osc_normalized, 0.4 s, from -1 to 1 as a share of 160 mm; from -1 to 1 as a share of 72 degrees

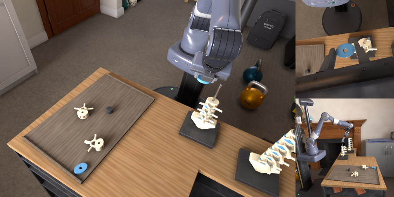R 428 192 289, -49 -16 -85, -29 96 -1, 46. Base. Camera 988 310 716, -59 -35 -73, -59 80 9

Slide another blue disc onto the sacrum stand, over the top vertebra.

[-0.170, 0.306, 0.023, 0.006, -0.001, -0.060, 0.35, 0.000, 0.000, 0.000]
